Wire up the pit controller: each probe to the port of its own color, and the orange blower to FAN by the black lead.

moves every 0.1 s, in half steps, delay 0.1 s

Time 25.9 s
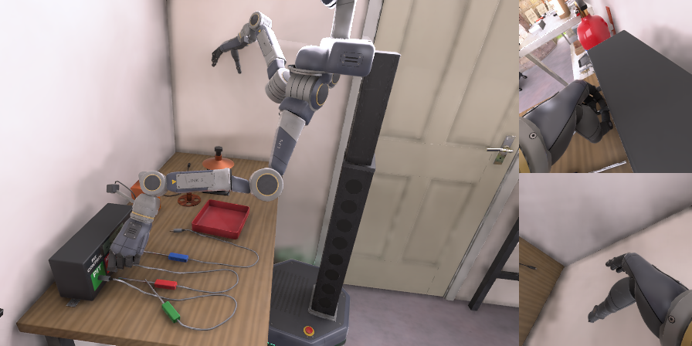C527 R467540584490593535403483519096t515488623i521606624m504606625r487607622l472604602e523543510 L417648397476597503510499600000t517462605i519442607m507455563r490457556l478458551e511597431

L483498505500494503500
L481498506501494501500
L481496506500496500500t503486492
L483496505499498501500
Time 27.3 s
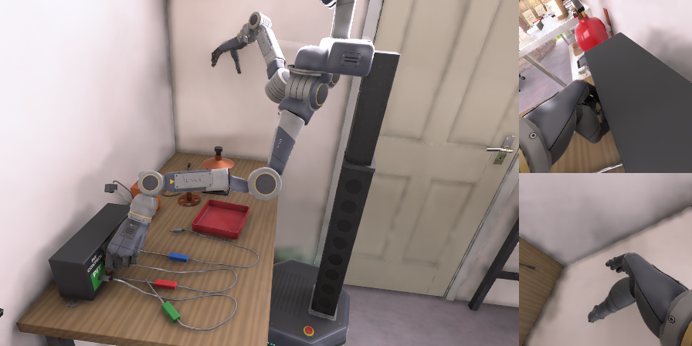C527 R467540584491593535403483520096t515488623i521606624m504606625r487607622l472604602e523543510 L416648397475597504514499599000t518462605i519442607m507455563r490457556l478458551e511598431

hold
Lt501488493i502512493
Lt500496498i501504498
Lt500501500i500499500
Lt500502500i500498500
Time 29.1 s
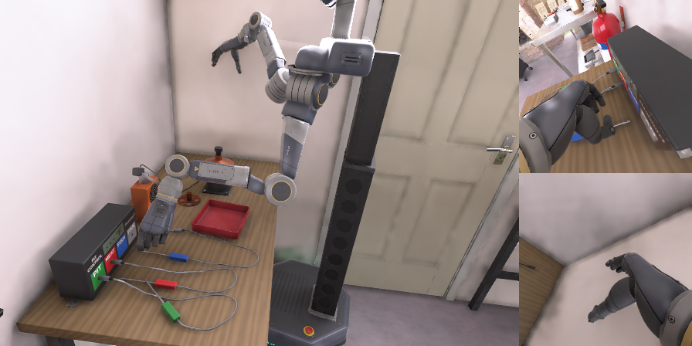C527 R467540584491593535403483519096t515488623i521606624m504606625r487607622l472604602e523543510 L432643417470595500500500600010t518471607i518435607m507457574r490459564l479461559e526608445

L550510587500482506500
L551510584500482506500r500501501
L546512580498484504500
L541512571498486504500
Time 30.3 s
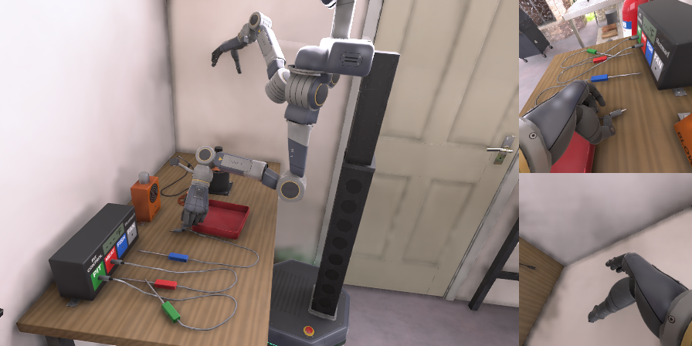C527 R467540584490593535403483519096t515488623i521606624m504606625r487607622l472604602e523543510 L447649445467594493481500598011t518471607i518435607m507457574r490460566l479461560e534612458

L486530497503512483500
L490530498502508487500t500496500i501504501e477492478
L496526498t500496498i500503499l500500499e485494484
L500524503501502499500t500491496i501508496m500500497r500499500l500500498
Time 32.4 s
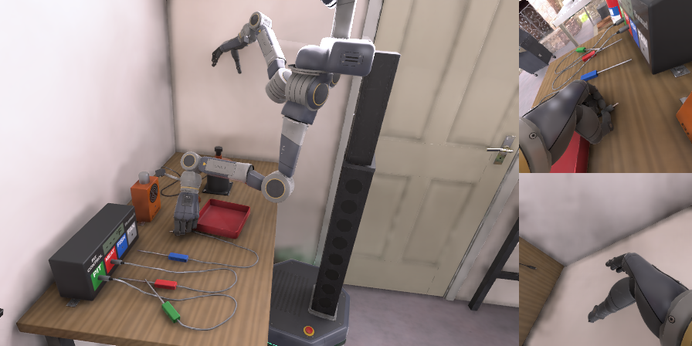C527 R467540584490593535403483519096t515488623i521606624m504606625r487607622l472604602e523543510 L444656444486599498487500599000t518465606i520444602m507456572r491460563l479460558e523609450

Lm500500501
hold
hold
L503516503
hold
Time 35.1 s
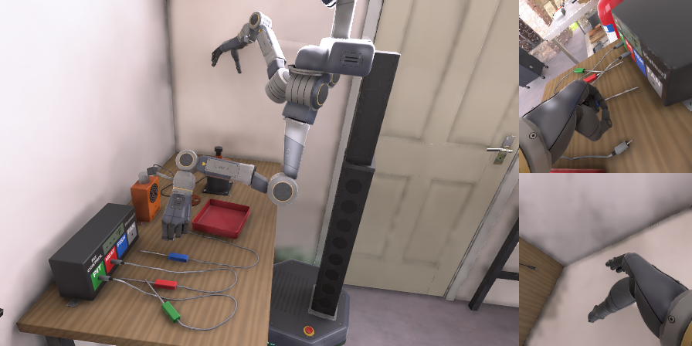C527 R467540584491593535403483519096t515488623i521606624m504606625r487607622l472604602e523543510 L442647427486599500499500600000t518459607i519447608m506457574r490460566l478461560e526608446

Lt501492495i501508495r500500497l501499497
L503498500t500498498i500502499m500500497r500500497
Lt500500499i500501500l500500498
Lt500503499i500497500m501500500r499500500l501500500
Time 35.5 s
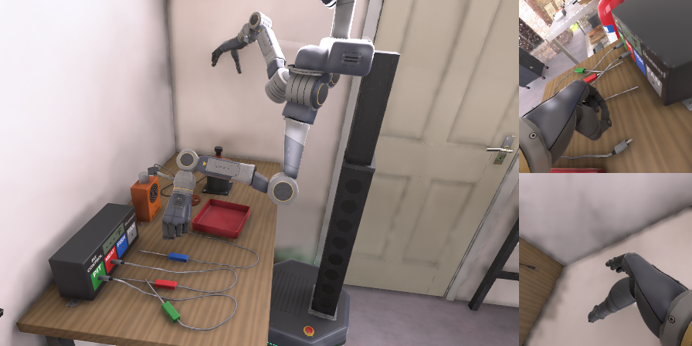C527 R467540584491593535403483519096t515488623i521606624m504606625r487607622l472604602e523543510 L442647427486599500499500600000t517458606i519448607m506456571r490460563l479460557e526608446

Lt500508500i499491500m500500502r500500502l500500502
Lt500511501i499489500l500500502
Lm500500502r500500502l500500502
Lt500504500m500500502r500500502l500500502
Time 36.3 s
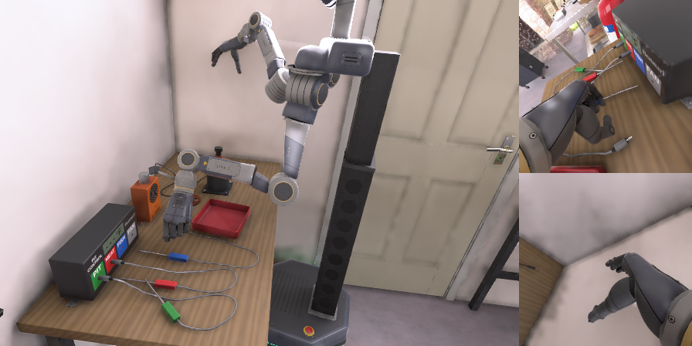C527 R467540584491593535403483519096t515488623i521606624m504606625r487607622l472604602e523543510 L443647431484599500499500600012t517472607i517434608m506456574r490460566l479461560e529610449

L524504565500500511500i500501500
L521504552498500510500
L514504533500500506500
L508502514500500503500
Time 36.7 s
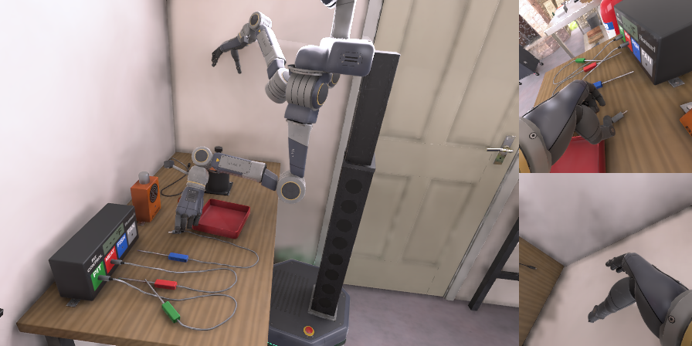C527 R467540584491593535403483520096t515488623i521606624m504606625r487607622l472604602e523543510 L447648443477597499499500600012t517472606i517434608m506456574r490460566l479461560e536612458

hold
L501498501
hold
L500502500
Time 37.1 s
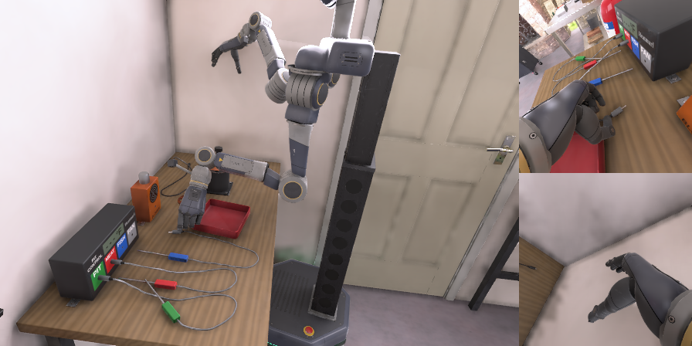C527 R467540584491593535403483519096t515488623i521606624m504606625r487607622l472604602e523543510 L447648444476597499499500600012t517472606i517434608m506456574r490460566l479461560e536612458

L493514498
L489526497
L489532497
L492530500t500495500i500504500
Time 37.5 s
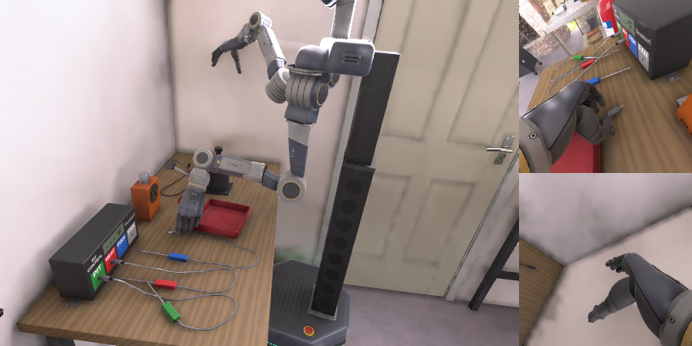C527 R467540584491593535403483519096t515488623i521606624m504606625r487607622l472604602e523543510 L445653443476597499499500600012t517472606i517434608m506456574r490460566l479461560e534612456

L496522501t500497499i500503499m500500499l500500499e491498487
L499514501t501500500i500501500m500501500l500501500
Lt500500499i500502499m500501500
Lt501494498i502507497m500500498r500500498l501500498
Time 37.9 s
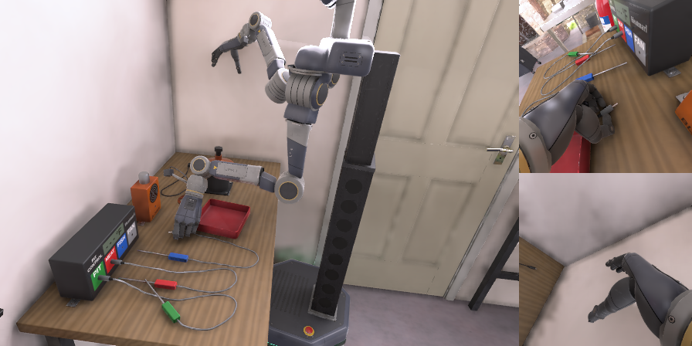C527 R467540584491593535403483519096t515488623i521606624m504606625r487607622l472604602e523543510 L444657443476597499499500600008t518469605i518437607m506457574r490460566l478461560e533611455

Lt501491497i502510496m500500497r500500497
L503500500m500500497r500500497l501499497
Lt500498500i500502500m500500497r500500497l501499497
Lt500500501i500500501m500500497r500500497
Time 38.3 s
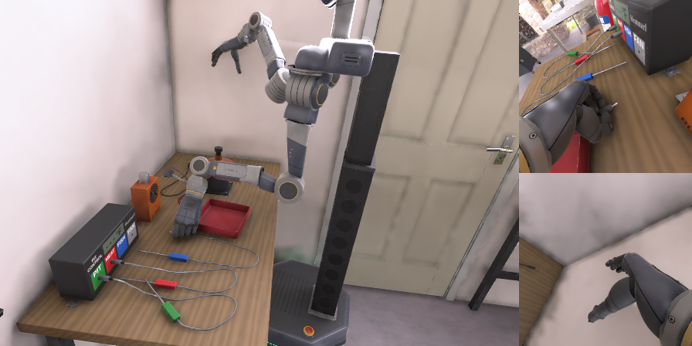C527 R467540584491593535403483519096t515488623i521606624m504606625r487607622l472604602e523543510 L444657443476597500499500600000t518465604i519442605m506457571r490460563l479461557e533611455

Lt500498500i500502500m500500497r500500497l500500498
Lt501492497i501507497m500500497l500500498
L501502501t501486493i502513493r500499498
Lt502485491i503514491m500500497r500499498l500499498
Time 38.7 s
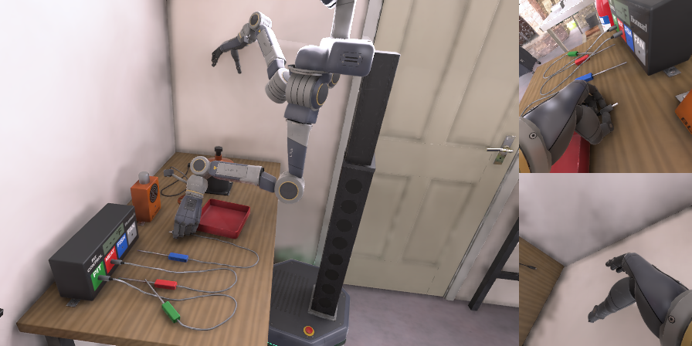C527 R467540584491593535403483519096t515488623i521606624m504606625r487607622l472604602e523543510 L444657443476597499499500600000t518465605i519443606m506457567r490460560l479460554e533611455

Lt502483491i503516491m500499498r500499498
Li502516491m500499498r499499498l500499498
Lm500499498
L503494500m500499498r499499498l500499499
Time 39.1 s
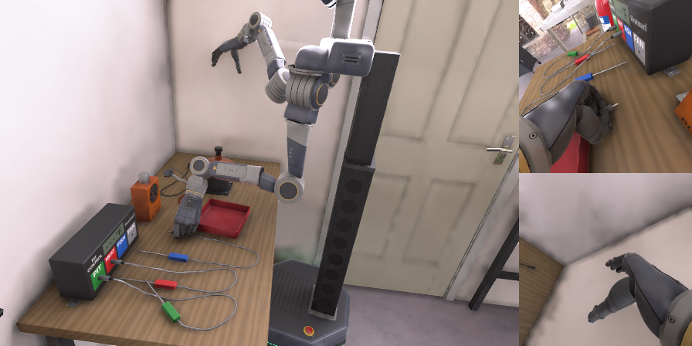C527 R467540584491593535403483519096t515488623i521606624m504606625r487607622l472604602e523543510 L444657443476597499499500600000t518464604i519443606m506456564r490458557l479459552e533611455

L502474496
L496454481501502501500
L489450450500506500500
L483458420500508500500
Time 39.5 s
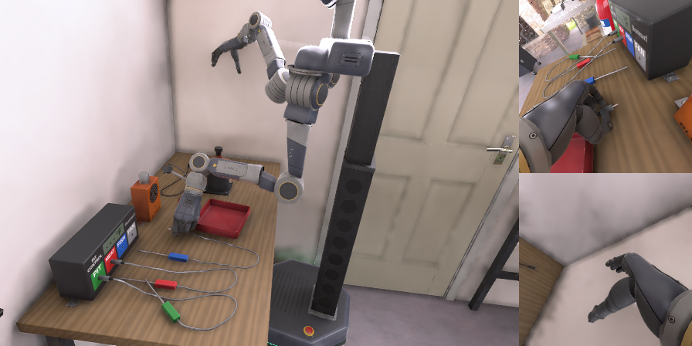C527 R467540584491593535403483519096t515488623i521606624m504606625r487607622l472604602e523543510 L443651440476597500500500600000t518464605i519443607m506455563r490458556l478458551e532611453

L477476404500508500500e486488461
L474490401500508500500e483486453
L472498408500508500500e479484454
L469502425499506501500e476482457
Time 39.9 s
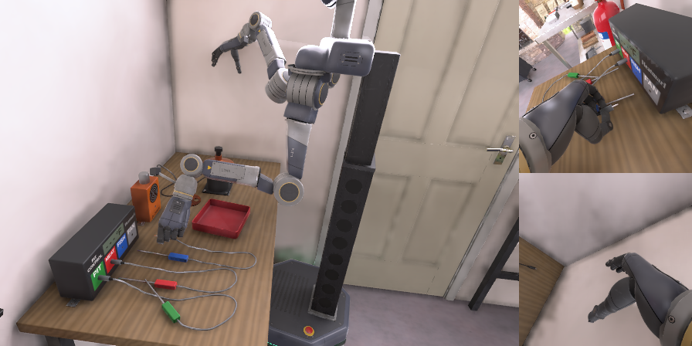C527 R467540584491593535403483519096t515488623i521606624m504606625r487607622l472604602e523543510 L437647419476597502506499600000t518464605i519443607m506455563r490458556l478458551e529608444

L468502453499504501500
L475502479
L489500494
hold
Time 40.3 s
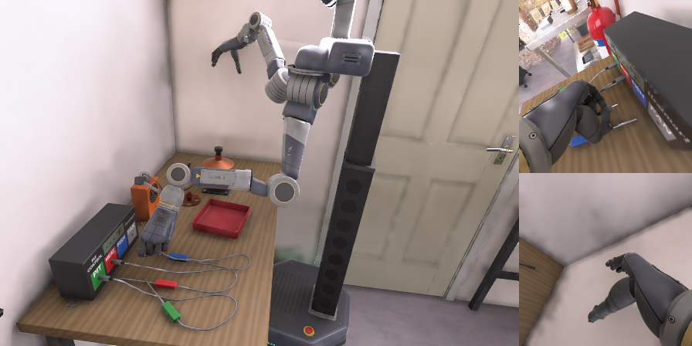C527 R467540584491593535403483519096t515488623i521606624m504606625r487607622l472604602e523543510 L431648409476597502509500600000t518464605i519443607m506455563r490458556l478458551e524605439

hold
hold
L501498501
Li503516489r500499500
hold
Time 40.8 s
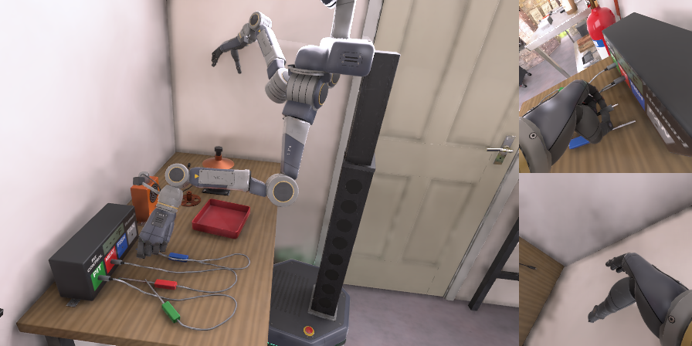C527 R467540584491593535403483519096t515488623i521606624m504606625r487607622l472604602e523543510 L430648409476597502509500600000t518464605i519443607m506455563r490458556l478458551e524605439

hold
hold
hold
hold
L491498502500500497500
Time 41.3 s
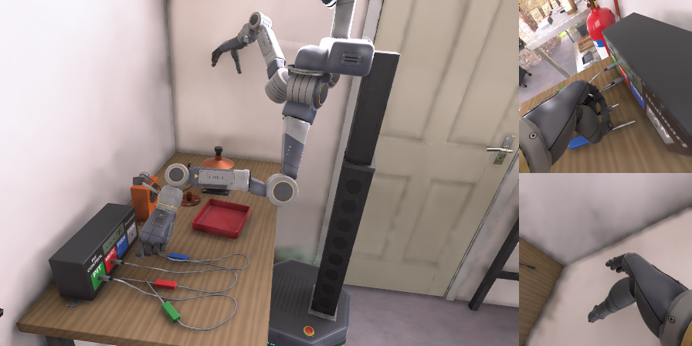C527 R467540584491593535403483519096t515488623i521606624m504606625r487607622l472604602e523543510 L430648409476597502509500600000t518464605i520443607m506455563r490457556l478458551e524605439

L480498505
L476498503499498496500
L477498505500498494500
L477498505499498496500
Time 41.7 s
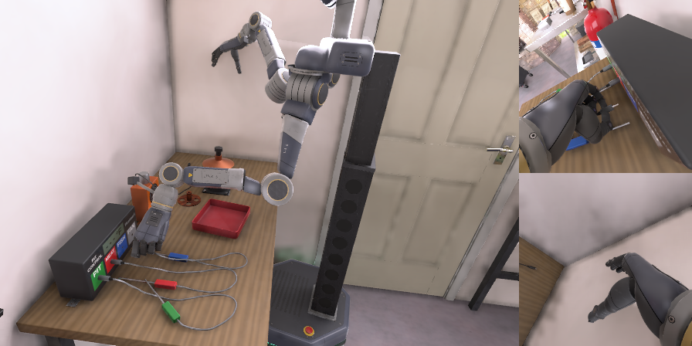C527 R467540584491593535403483519096t515488623i521606624m504606625r487607622l472604602e523543510 L426648410479598502508500600000t518463605i520443607m506455563r490457556l478458551e517602436

L477496505499498496500
L484496504
L490496501
L493498501
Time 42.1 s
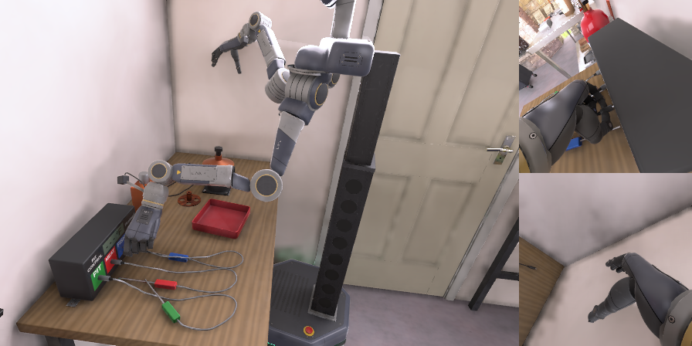C527 R467540584491593535403483519096t515488623i521606624m504606625r487607622l472604602e523543510 L421648411482598501507500600000t518463605i520443607m506455563r490457556l478458551e512600435

L494498503
L493498504500498500500
L490496504500494500500
L487496504499494501500
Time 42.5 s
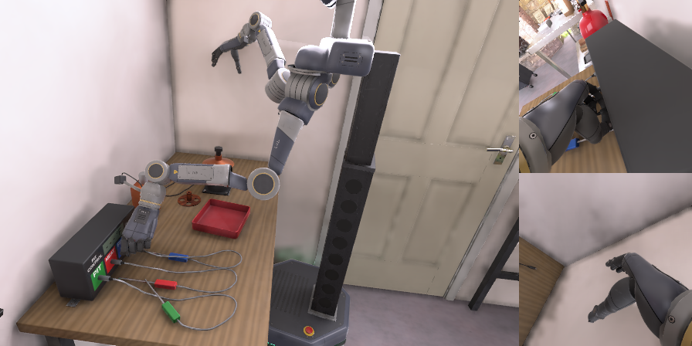C527 R467540584490593535403483519096t515488623i521606624m504606625r487607622l472604602e523543510 L419648411482598501506500600000t517463605i520443607m506455563r490457556l478458551e509599435

L487498504499494501500
L486498505501494501500
L483496505501494501500t505484492i503517488
L480496505500494500500
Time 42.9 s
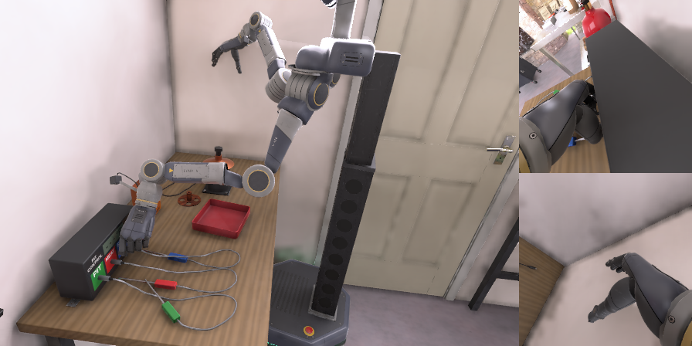C527 R467540584490593535403483519096t515488623i521606624m504606625r487607622l472604602e523543510 L417648411482598500500500600000t516463605i519443607m506455563r490457556l478458551e505597436

L481498506499496501500
hold
L486496505t505484491i504516490
L486496505500502500500
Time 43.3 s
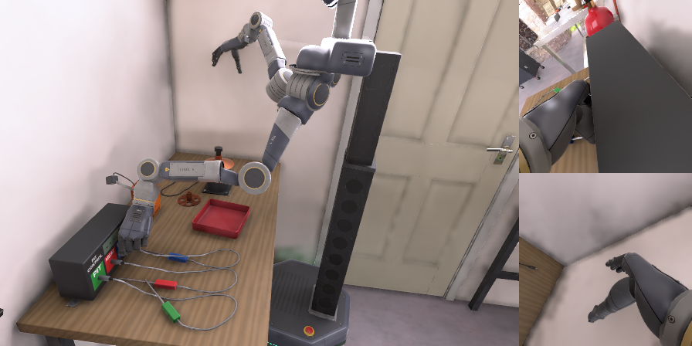C527 R468540584490593535403483519096t515488623i521606624m504606625r487607622l472604602e523543510 L417648411482598499497500600000t515463605i519443607m506455563r490457556l478458551e504596436

hold
hold
L493498504499508501500
L501498501499514501500
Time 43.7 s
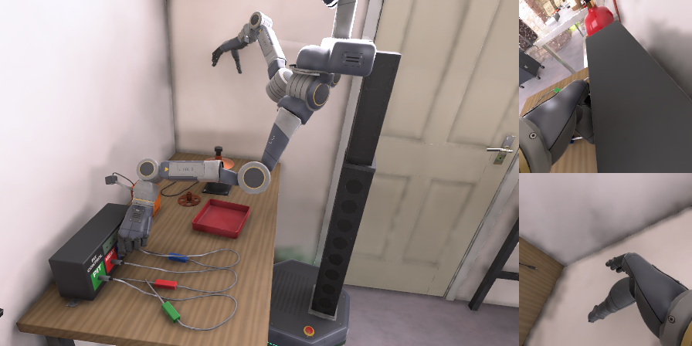C527 R467540584490593535403483519096t515488623i521606624m504606625r487607622l472604602e523543510 L416648411482598500497500600000t514463605i519443607m506455563r490457556l478458551e504597436

L506498500500516500500
L507498502500514500500
hold
hold
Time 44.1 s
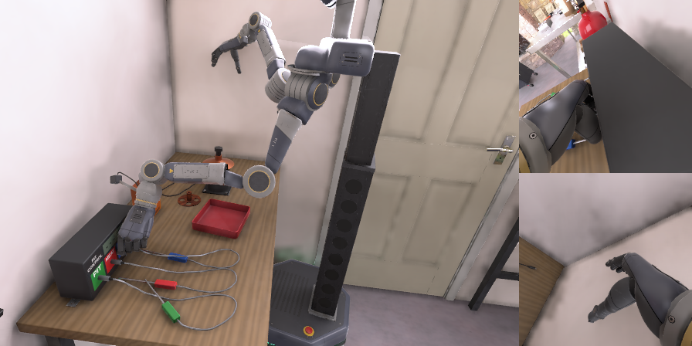C527 R467540584491593535403483520096t515488623i521606624m504606625r487607622l472604602e523543510 L417648411481598501507500600000t517463605i519443607m506455563r490457556l478458551e508598435

Lt502487493i503512493
L504498502t501496498i501505498
Lt500501500i500499500
L504498502t500502501i500498500
Lt500503501i500497500
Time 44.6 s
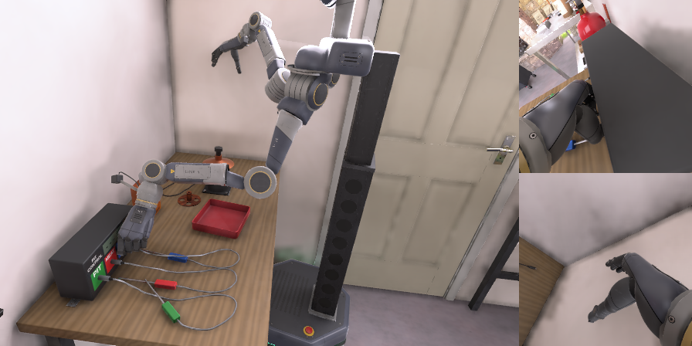C527 R467540584491593535403483519096t515488623i521606624m504606625r487607622l472604602e523543510 L417648411481598501507500600001t517465605i518442608m506455563r490457556l478458551e508598435

Lt500504501
Lt500503500i500498500
Lt500500499
L504494502t500502500i499496500m500501505r500502503l501502502
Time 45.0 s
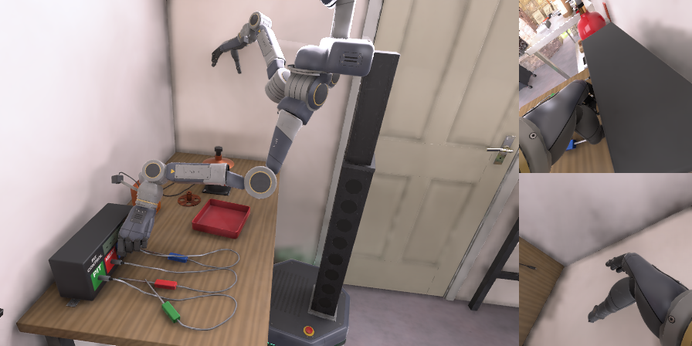C527 R467540584491593535403483519096t515488623i521606624m504606625r487607622l472604602e523543510 L418648411482598501507500600007t517468606i518439608m506455563r490457556l478458551e509599435

L511474503500502500500t500503500i499496500m500501506r500503504l500501503e506498489
L521452508500504500500m500500506r500502506l501502506
L531442534500514500500m500500506l500500504
L539442562500524500500t501501501m500500505l500500502
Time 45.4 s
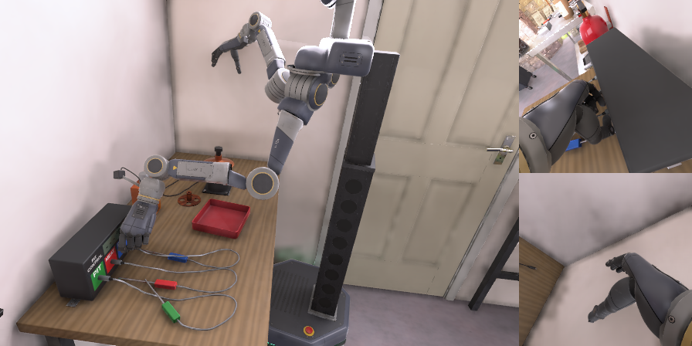C527 R467540584491593535403483519096t515488623i521606624m504606625r487607622l472604602e523543510 L420641413481598502510500599011t517471606i517435608m506456569r490460561l479460556e513600434

L539456584500528500500m500501504r500500502l500500502
L537474596500528500500r500500502e535520523
L534488602500528500500r500500502e532518525
L531494602500528500500r500500502l501500501e527518529
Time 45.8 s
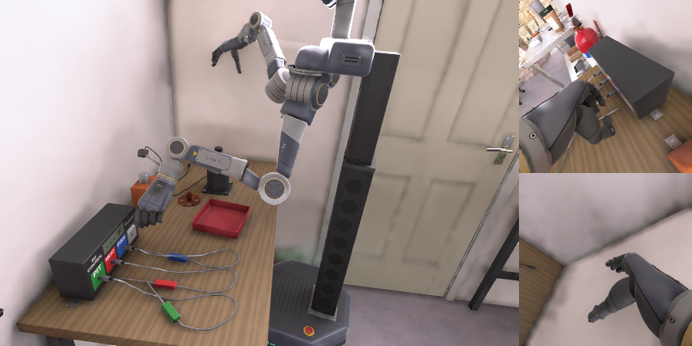C527 R467540584491593535403483520096t515488623i521606624m504606625r487607622l472604602e523543510 L428633432482598505531500595011t518472607i517435608m506457574r490460564l478460558e522605440

L530496603500530500500e524518529
L530496603500530500500
L527496603500528500500l500501501
L523498604500528500500
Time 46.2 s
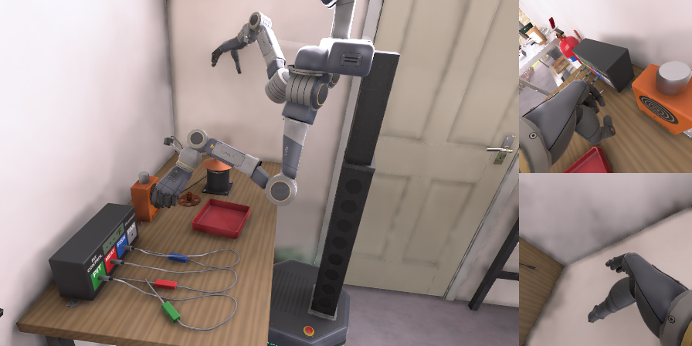C527 R467540584491593535403483519096t515488623i521606624m504606625r487607622l472604602e523543510 L435633455484598509551501586011t518472607i517435608m506457574r490460566l479460559e527609447

L519498605501528499500e493500510
L511498607501528499500e477494499
L503498606500528500500e460492498
L497498606500528500500e446488498
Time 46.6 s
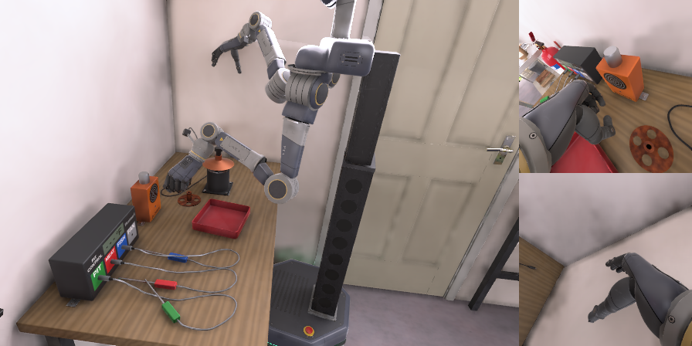C527 R467540584491593535403483519096t515488623i521606624m504606625r487607622l472604602e523543510 L438632478486598512568500573011t518472607i517435608m506457574r490460566l478461560e523608448

L489498606501528501500e435482500
L482498604501528501500
L479498604501528499500
L477498605501530499500
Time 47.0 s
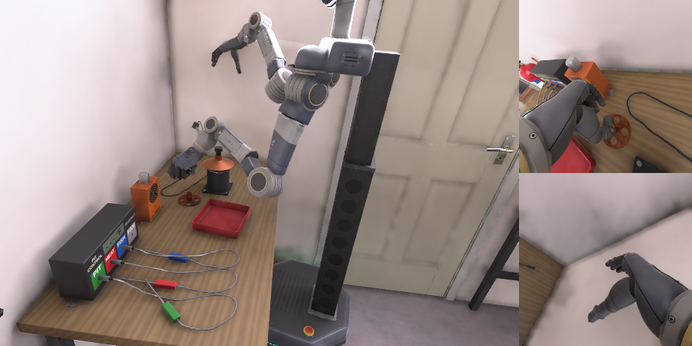C527 R467540584491593535403483519096t515488623i521606624m504606625r487607622l472604602e523543510 L435632501489598515582500557011t518472607i517435608m506457574r490460566l478461560e507604450

L486500606501530501500e436474531
L497504606501528501500e448476535
L512506604501528501500e460482539
L526508601501528501500e472486540
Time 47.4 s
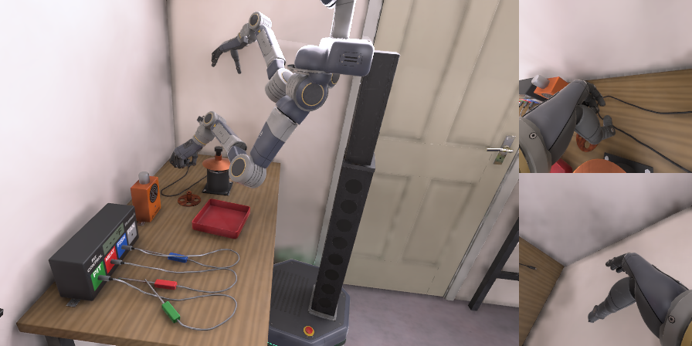C527 R467540584491593535403483519096t515488623i521606624m504606625r487607622l472604602e523543510 L432633525493598517593500537011t518472607i517435608m506457574r490460566l478461560e495599459

L543512596501528501500e483492538
L556514590500528500500e490496536
L562518584500530500500e496498534
L565524579501528501500e500500530
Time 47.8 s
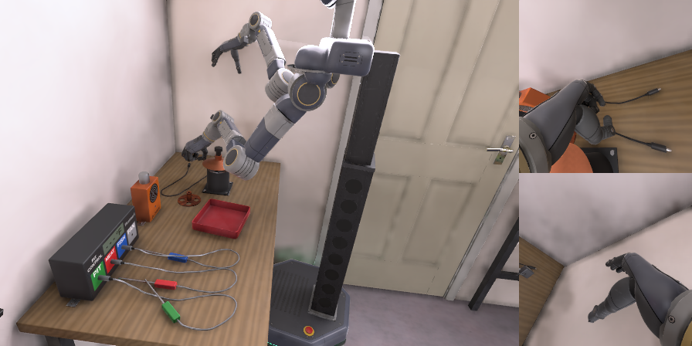C527 R467540584491593535403483519096t515488623i521606624m504606625r487607622l472604602e523543510 L442636546497598518599500516011t518472607i517435608m506457574r490460566l478461560e493597467

L564534569503526500500
L557542553501524499500
L537542528500520500500
L517536506500514500500
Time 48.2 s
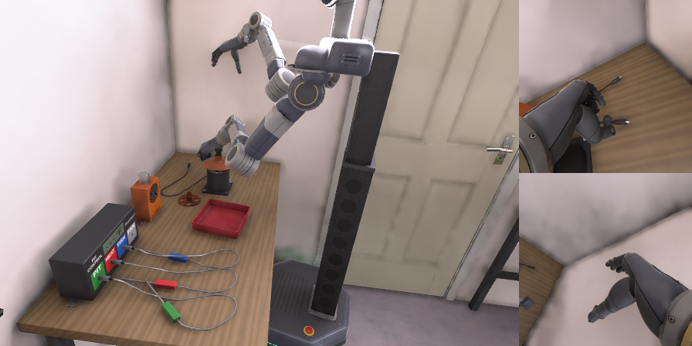C527 R467540584491593535403483519096t515488623i521606624m504606625r487607622l472604602e523543510 L455644560501598519600500497011t518472607i517435608m506457574r490460566l478461560e495599471

L507520499
L503506497
hold
hold
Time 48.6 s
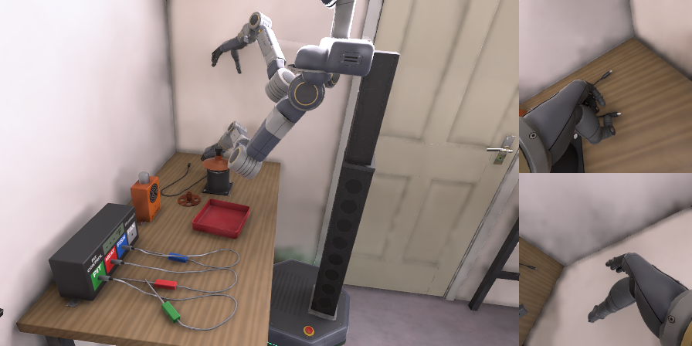C527 R467540584491593535403483519096t515488623i521606624m504606625r487607622l472604602e523543510 L456649560502598519600500493011t518472607i517435608m506457574r490460566l478461560e496600470

L501512499
L501528499
L501534499e501502501
L501530499501498501500t500499500e501500501
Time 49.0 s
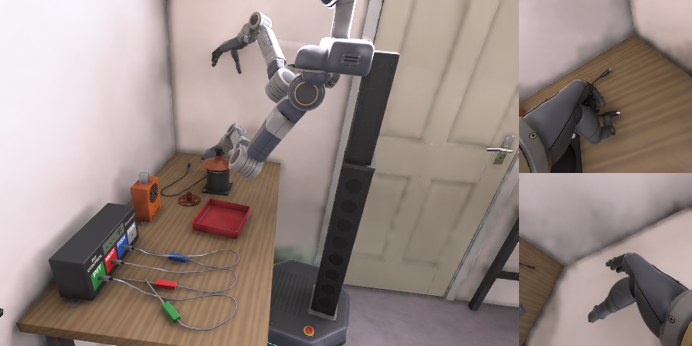C527 R467540584491593535403483519096t515488623i521606624m504606625r487607622l472604602e523543510 L456653559502598519600500493011t518472607i517435608m506457574r490460566l478461560e497600470

L501522499t500497499i500503499l500500499
L503516500500500500500t500498500i500502500l501500500
L501508499t500497499i500503499l501500499
Lt501495498i501505498m500500497r500500497l501499498
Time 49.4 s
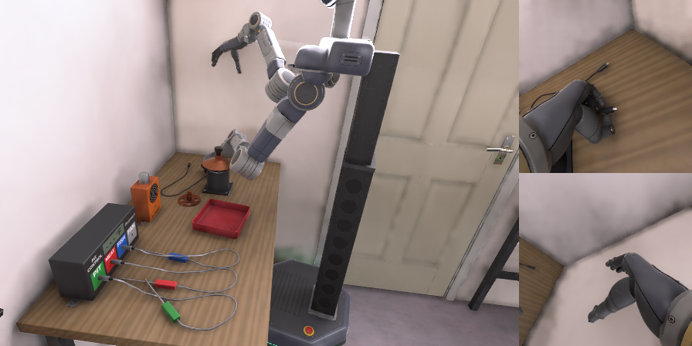C527 R467540584490593535403483519096t515488623i521606624m504606625r487607622l472604602e523543510 L456657559501598519600500493008t518470606i518436607m506457574r490460566l479461559e498601470

Lt500493497i501506497l501500497
Lt500501501i500499501m500500501r500500501l500500501
Lt499504502i499496502r500500502
Lt499505503i499496503l500500502
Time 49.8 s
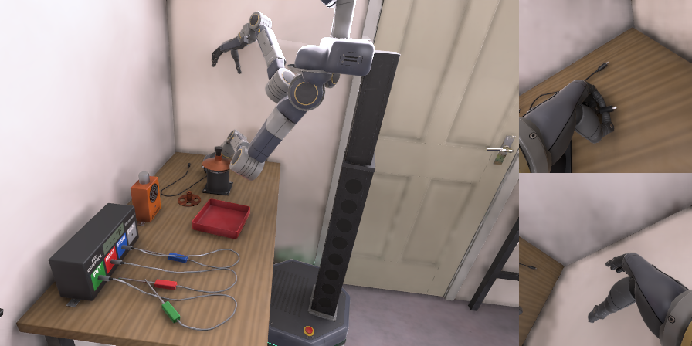C527 R467540584491593535403483519096t515488623i521606624m504606625r487607622l472604602e523543510 L456657559501598519600500493003t518466605i518439606m507457572r490460565l479461558e498601470

Lt499505503i499497502
hold
Lt500497501i501504501
L503506500t500496500i501505500
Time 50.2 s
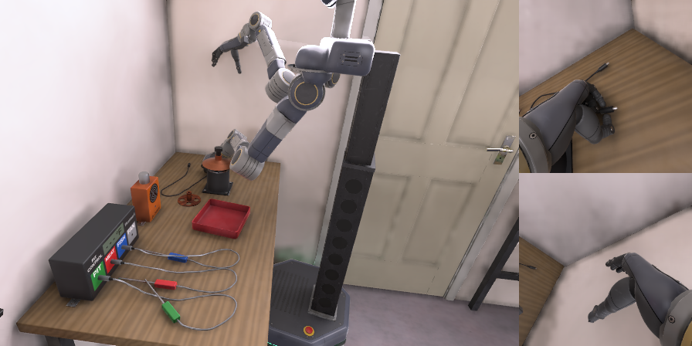C527 R467540584490593535403483519096t515488623i521606624m504606625r487607622l472604602e523543510 L456657559501598519600500493008t517470607i518436608m507457574r490460566l479461559e497600470

Li501506500
Lt500497500i500506500
Lt500501500i500501500
Lt501495497i501506496m500500499r500500499l500500499
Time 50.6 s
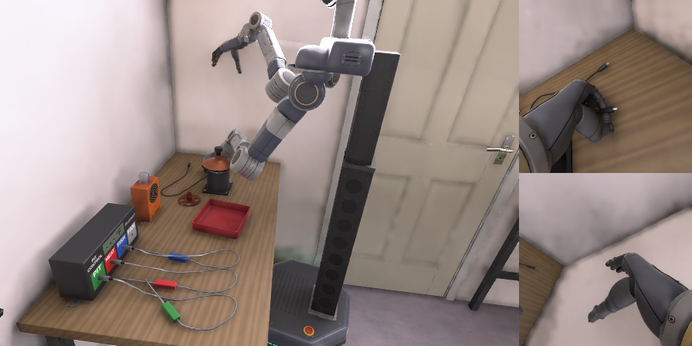C527 R467540584490593535403483519096t515488623i521606624m504606625r487607622l472604602e523543510 L456657559501598519600500493002t518467607i518442608m507457574r490460566l479461559e497600470

Lt502488493i503512492m500500497r500500497l500500497
L500494500500498500500t502482490i503516489l501500497
L494472500500496500500t502484492i502515491m500500497r500500497
L482448495500486500500i500514492m500500497r500500497l501499498
